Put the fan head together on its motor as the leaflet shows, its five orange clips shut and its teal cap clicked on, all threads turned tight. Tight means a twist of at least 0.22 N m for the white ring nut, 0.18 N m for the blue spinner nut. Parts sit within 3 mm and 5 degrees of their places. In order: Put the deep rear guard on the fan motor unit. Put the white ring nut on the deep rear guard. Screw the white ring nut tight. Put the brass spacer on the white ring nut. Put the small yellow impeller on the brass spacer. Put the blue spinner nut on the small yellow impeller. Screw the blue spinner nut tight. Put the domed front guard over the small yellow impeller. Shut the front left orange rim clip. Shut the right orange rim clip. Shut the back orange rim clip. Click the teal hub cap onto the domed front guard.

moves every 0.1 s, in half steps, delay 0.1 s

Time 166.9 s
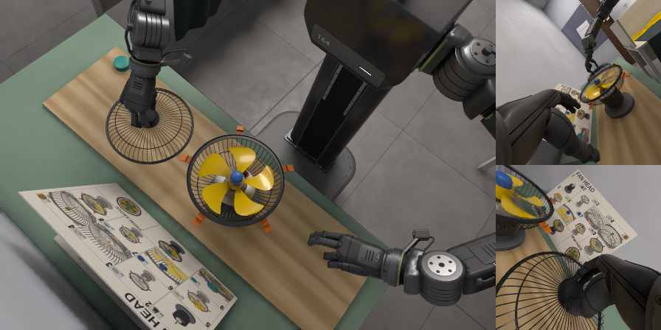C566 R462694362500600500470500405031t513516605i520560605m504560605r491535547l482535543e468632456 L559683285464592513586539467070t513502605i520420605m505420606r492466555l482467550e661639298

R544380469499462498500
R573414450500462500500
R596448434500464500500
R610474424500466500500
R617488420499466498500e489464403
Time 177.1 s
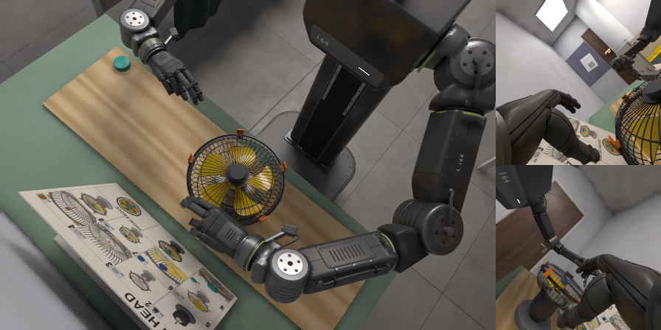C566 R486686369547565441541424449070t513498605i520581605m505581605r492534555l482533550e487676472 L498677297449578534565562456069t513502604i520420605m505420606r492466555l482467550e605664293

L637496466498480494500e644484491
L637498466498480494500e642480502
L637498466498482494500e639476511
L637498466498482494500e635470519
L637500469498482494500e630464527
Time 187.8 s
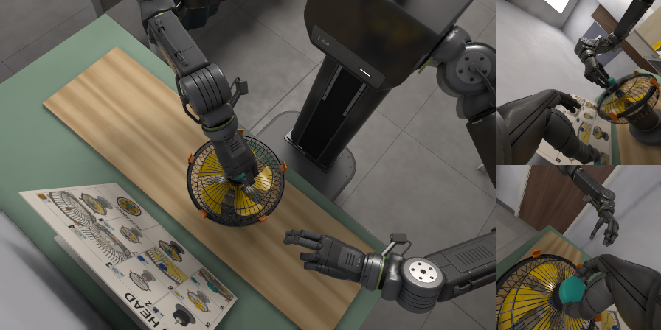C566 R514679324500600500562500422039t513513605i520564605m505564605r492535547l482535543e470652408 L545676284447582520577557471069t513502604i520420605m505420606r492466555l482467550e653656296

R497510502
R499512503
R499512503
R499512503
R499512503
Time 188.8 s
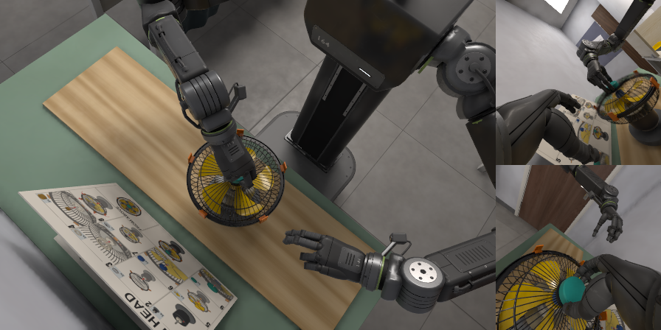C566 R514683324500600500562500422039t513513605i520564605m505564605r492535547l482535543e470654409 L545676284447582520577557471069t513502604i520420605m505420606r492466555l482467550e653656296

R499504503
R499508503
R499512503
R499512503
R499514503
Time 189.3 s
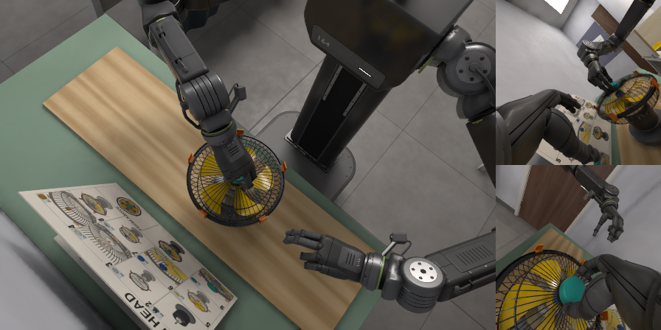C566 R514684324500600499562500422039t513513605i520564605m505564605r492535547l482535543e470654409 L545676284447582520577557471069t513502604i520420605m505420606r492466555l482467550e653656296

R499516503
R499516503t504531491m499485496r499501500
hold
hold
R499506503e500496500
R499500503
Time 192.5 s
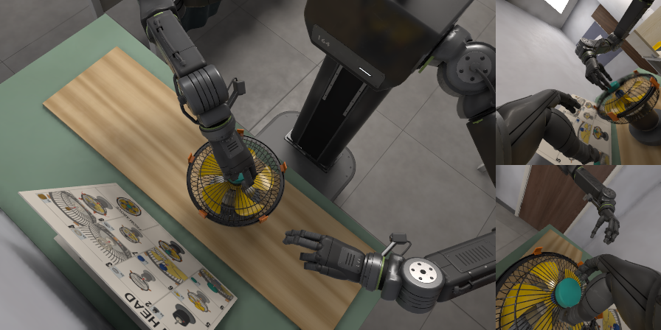C566 R512678325500600500562500422059t513503605i520574606m505575606r491534555l482533548e470652409 L545676284447582520577557471069t513502604i520420605m505420606r492466555l482467550e653656296

R410450584e474460596
R395466599l501500501e478472612
R390472605e484468618
R388476606e492472615
R388476606e499472615
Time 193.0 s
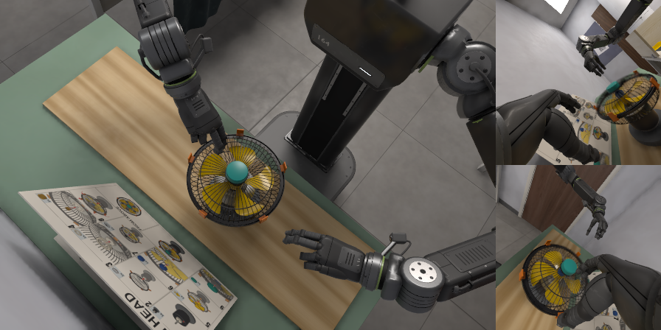C566 R495669341500600500562500422069t513498605i520580606m505580606r491534556l482533550e465644426 L545676284447582520577557471069t513502604i520420605m505420606r492466555l482467550e653656296

R387476604e505474606
R406480589e507480585
R439488559e506486552
R470494530
hold
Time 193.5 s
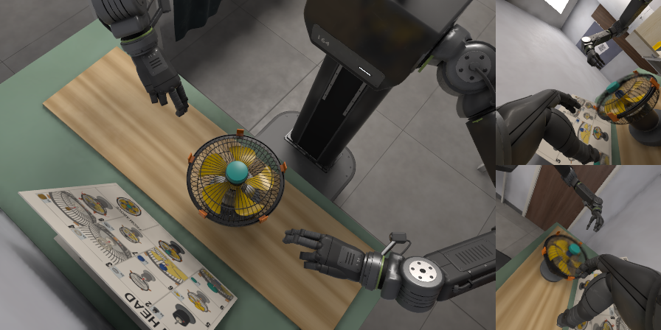C566 R477665357500600500562500422069t513498605i520580606m505580606r491534556l482533550e466639445 L545676284447582520577557471069t513502604i520420605m505420606r492466555l482467550e653656296

hold
R499500503500500500500
hold
hold
hold
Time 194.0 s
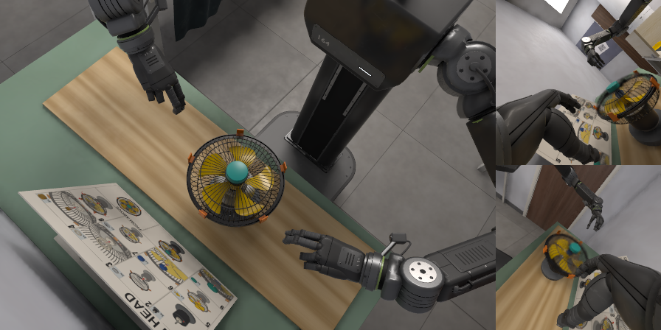C566 R476665358500600500562500422069t513498605i520580606m505580606r491534556l482533550e466639446 L545676284447582520577557471069t513502604i520420605m505420606r492466555l482467550e653656296

hold
hold
hold
hold
hold
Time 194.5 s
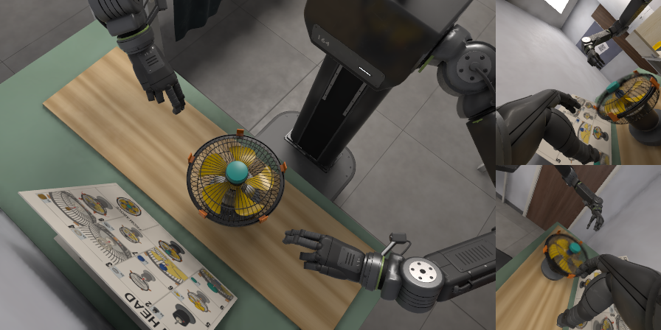C566 R476665358500600500562500422069t513498605i520580606m505580606r491534556l482533550e466639446 L545676284447582520577557471069t513502604i520420605m505420606r492466555l482467550e653656296

hold
hold
hold
hold
hold
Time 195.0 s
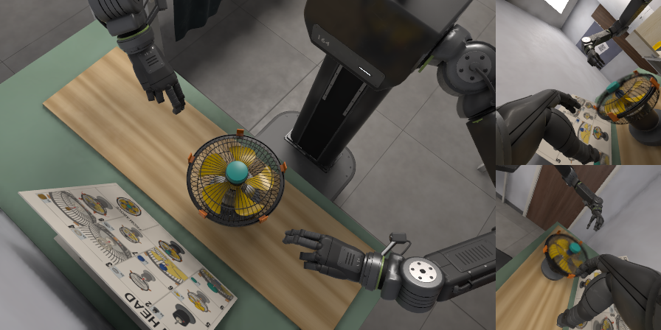C566 R476665358500600500562500422069t513498605i520580606m505580606r491534556l482533550e466639446 L545676284447582520577557471069t513502604i520420605m505420606r492466555l482467550e653656296

done
